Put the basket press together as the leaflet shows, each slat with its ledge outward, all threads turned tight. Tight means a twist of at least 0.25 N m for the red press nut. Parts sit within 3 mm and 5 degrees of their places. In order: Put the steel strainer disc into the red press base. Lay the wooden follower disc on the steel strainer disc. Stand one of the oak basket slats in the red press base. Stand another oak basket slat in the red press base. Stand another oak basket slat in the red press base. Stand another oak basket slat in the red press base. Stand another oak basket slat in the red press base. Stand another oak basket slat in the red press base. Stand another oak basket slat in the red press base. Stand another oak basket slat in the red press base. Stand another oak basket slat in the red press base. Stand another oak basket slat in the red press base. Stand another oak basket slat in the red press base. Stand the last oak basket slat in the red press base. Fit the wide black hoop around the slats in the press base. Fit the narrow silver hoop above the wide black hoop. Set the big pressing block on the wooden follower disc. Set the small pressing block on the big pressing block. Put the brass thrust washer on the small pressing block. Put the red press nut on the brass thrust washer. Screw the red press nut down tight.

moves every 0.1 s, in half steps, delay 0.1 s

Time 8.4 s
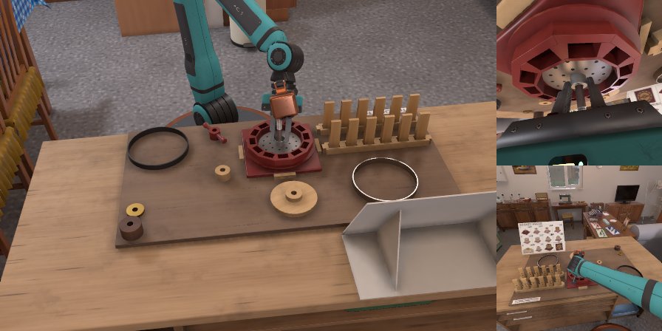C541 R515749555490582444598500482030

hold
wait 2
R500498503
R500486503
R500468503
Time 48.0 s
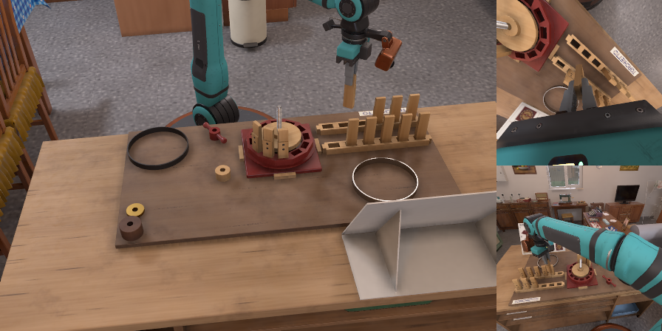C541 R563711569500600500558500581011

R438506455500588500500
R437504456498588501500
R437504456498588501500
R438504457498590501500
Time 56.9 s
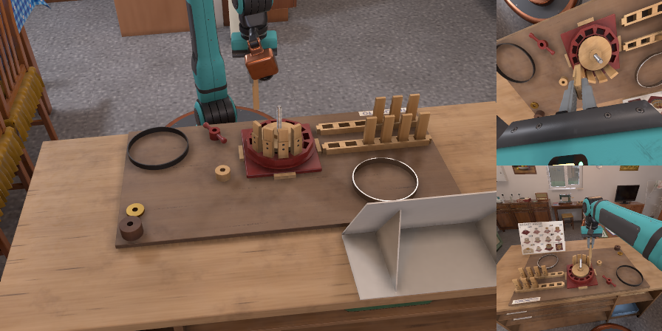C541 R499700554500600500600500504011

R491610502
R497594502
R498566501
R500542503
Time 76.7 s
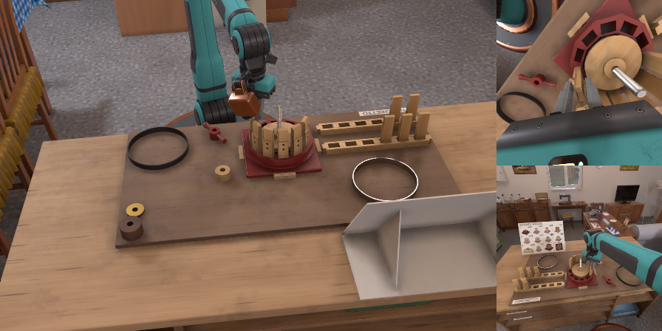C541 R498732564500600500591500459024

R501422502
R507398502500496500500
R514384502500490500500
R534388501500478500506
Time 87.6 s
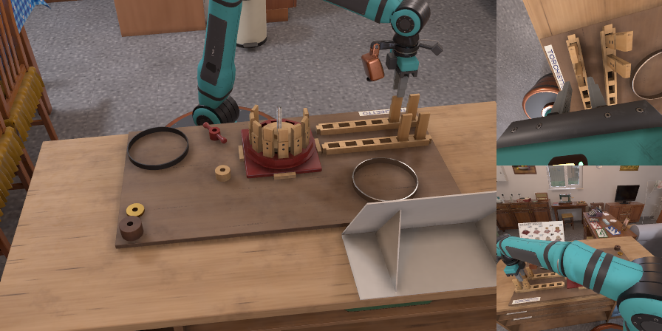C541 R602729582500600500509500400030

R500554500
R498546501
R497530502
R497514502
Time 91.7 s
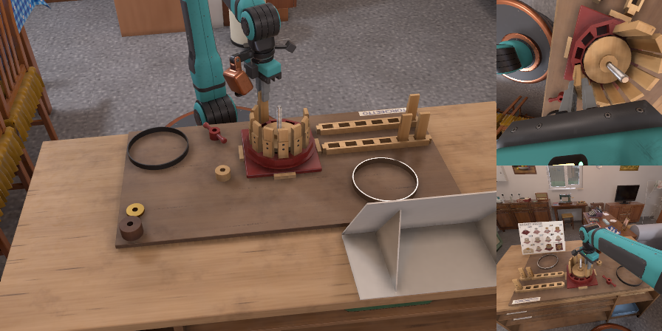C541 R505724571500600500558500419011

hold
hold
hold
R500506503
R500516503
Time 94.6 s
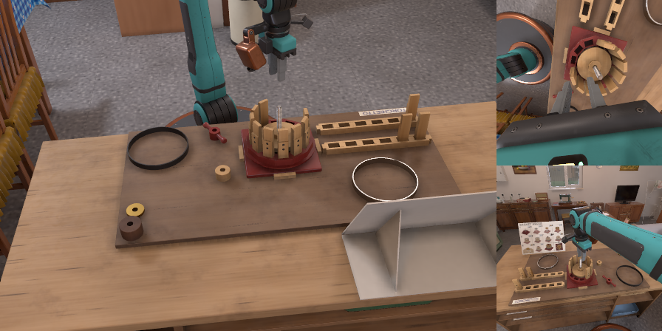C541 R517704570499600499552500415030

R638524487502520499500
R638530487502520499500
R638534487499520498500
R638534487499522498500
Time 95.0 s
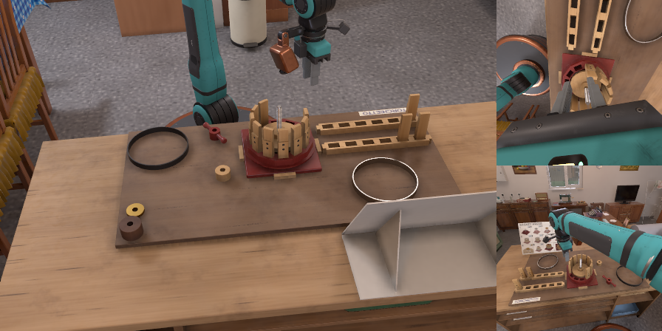C541 R540708567499600500542500409030

R639534489499522498500
R638534487500520497500
R638534487500520497500
R638534487500520497500
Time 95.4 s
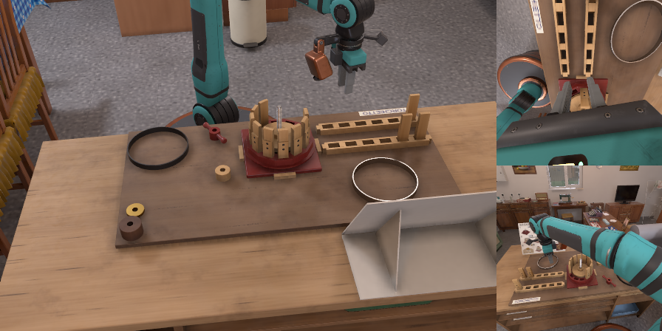C541 R561713564499600499532500405030

R638534487502520499500
R634536488502520499500
R629538489500520500500
R615540490499518498500
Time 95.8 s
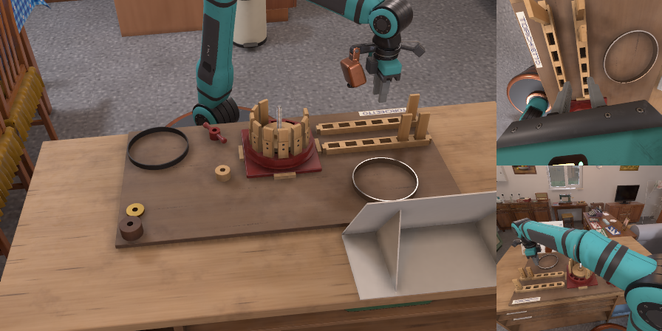C541 R584719561499600500520500402030

R596542492499516498500
R569538494
R542530498500506497500
R520520499
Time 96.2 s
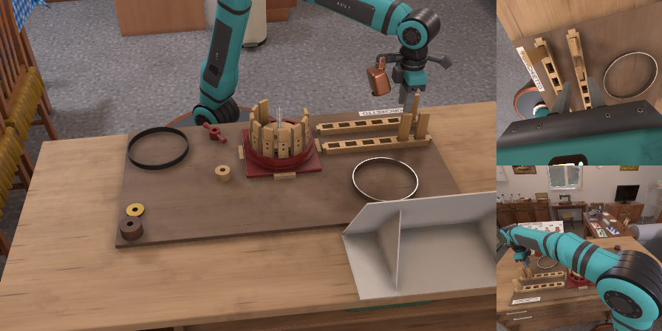C541 R603727559499600500510500401030

hold
R501502502
hold
hold
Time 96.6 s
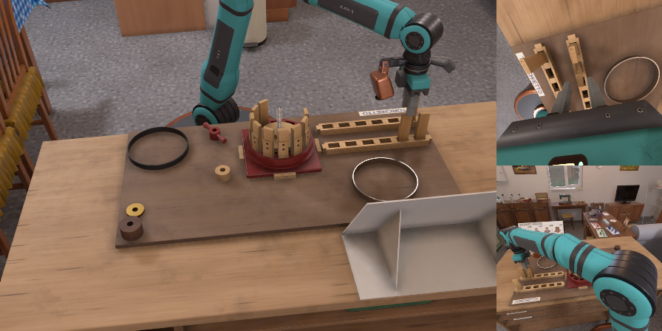C541 R604729559500600500510500400030

R498520501
R498542501
R500554500
R498546501
R498528501
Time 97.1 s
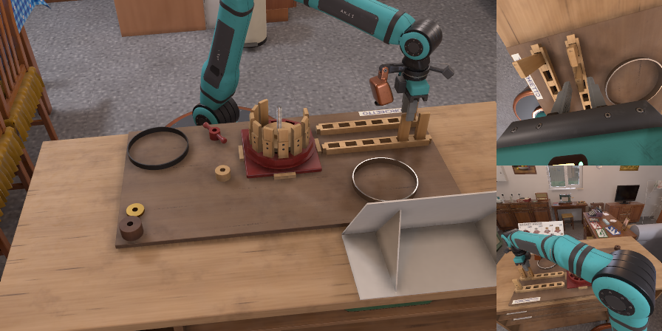C541 R605735559500600500510500400030

R497514502
hold
hold
hold
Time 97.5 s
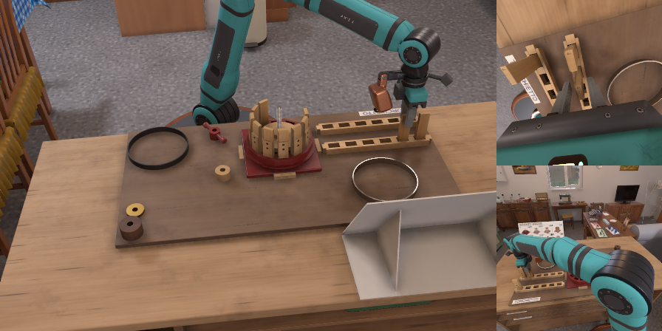C541 R604739559500600500510500400030

R498496501500500500470
hold
hold
hold
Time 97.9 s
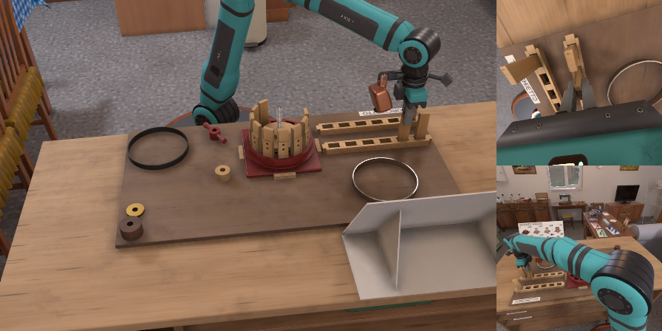C541 R604739559500600500510500400011

R498490501
R498474501
R498448501
R497418502
R492394503
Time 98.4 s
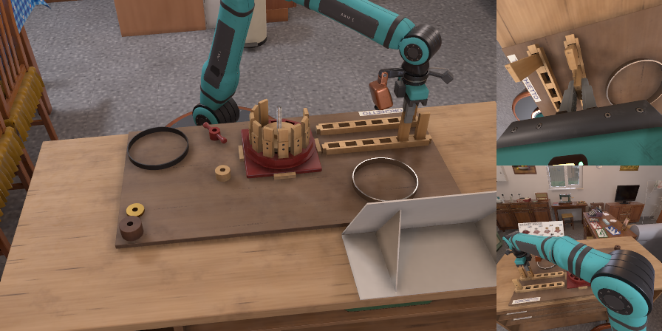C541 R605736559500600500510500400011

R481378505
R461382508
R436394513
R408420517
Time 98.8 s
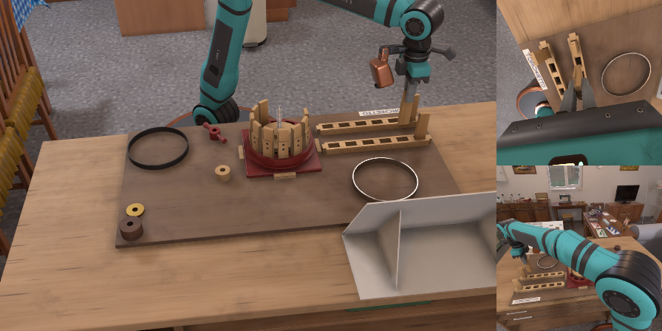C541 R602717559500600500510500400011

R385448520
R371472521
R365488523
R362498523
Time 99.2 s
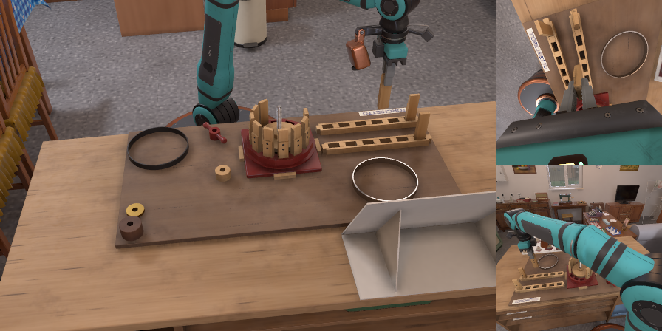C541 R585707562501600500510500400011

R361502524
R361502524
R361500524
R361500524
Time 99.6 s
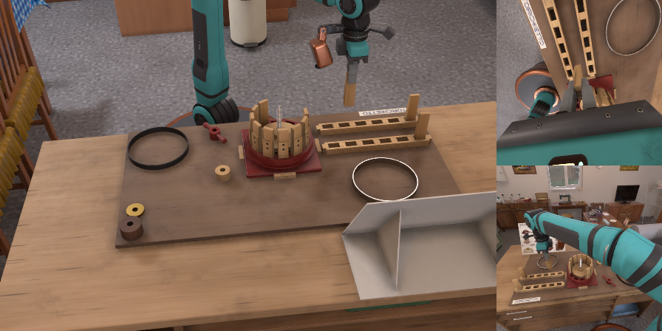C541 R562707566501600500510500400011

R361502524
R361506524
R363512524
R372526522
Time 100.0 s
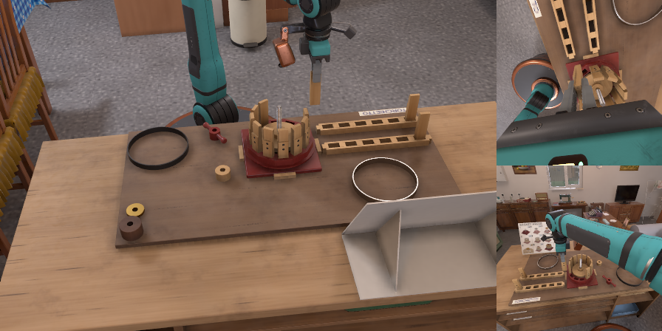C541 R541708570501600500510500400011

R387544518
R410562515
R436570510
R462564507
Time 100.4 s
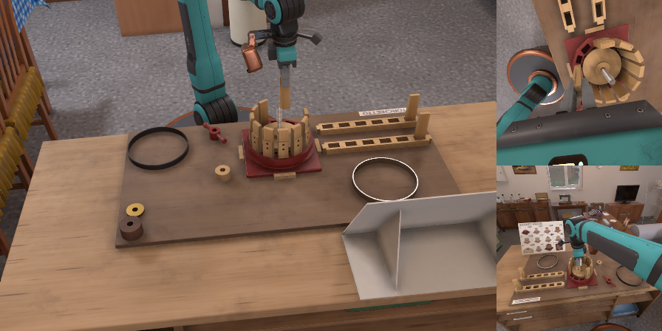C541 R520713573501600500510500400011

R481548505
R491528502
hold
hold
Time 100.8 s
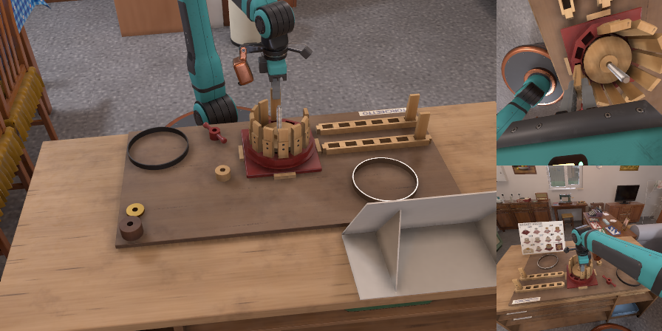C541 R514724574500600500510500400011

R501500502
hold
hold
R500506503
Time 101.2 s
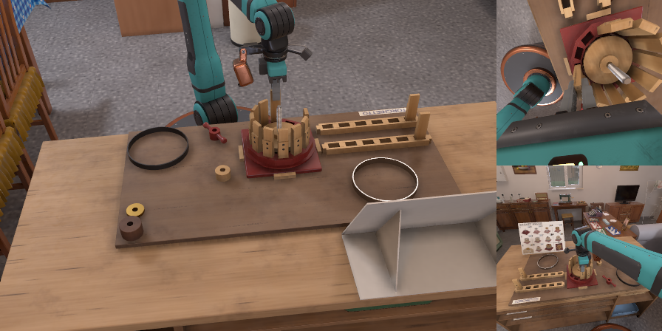C541 R514725574500600500510500400011

R500516503500502500500
R500524503
R500528503
R500528503
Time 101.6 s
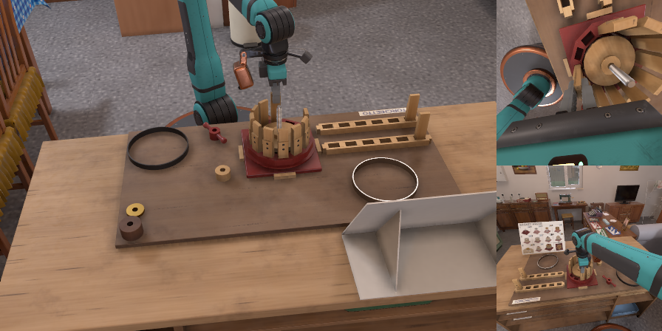C541 R514728574500600500509500400011

R500526503
R501518502
hold
hold
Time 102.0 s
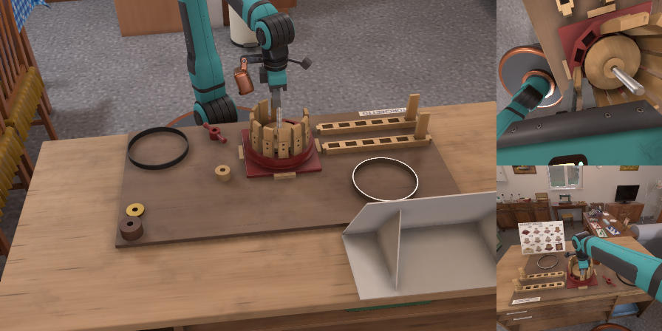C541 R514732575500600500509500400011

hold
R498502501500500500513
hold
hold
R500498503
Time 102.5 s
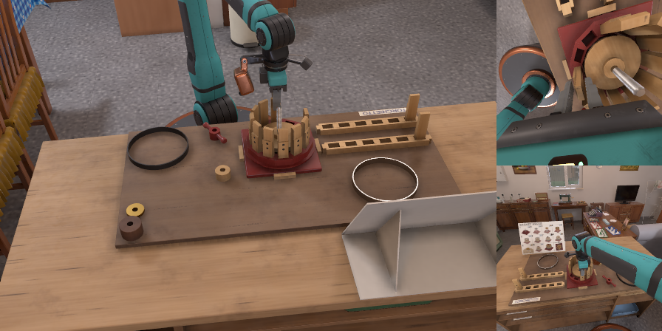C541 R514732574500600501509501400024

R500490503
R500476503
R501452502
R501424502
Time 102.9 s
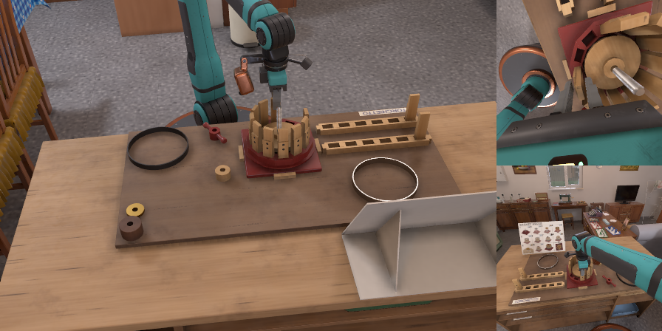C541 R514731575500600500509500400024

R506400501
R513384500
R532388498500500500506
R556404494
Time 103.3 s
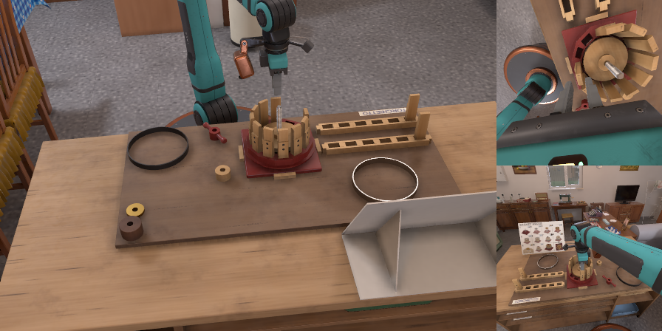C541 R515717574500600500509500400024

R585434491
R608466488
R622496487
R628516488
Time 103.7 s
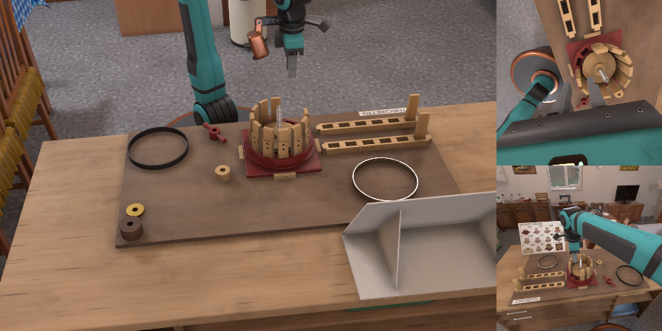C541 R527704573499600500509500400030

R630526486
R630530486
R630532486
R630532486
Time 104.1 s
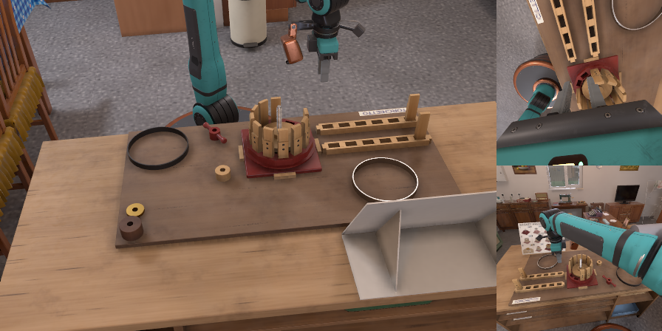C541 R546706570499600500509500400030

R630530486
R630530486
R630530486
R630532486
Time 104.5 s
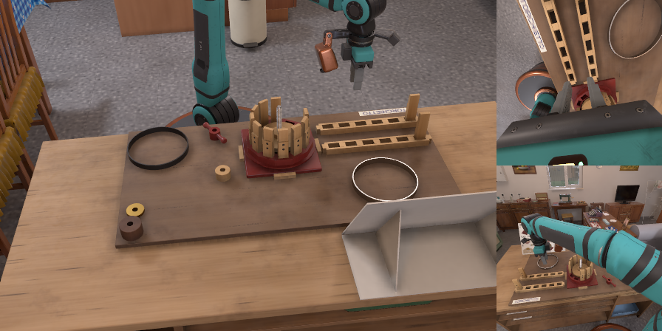C541 R571712567499600500509500400030

R628532485
R628532485
R624532486
R620534487
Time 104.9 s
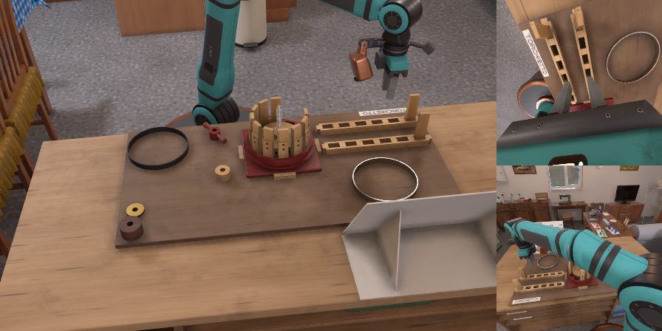C541 R593718564499600500509500400030

R607536489
R588538491
R562536494
R536528497499498498500
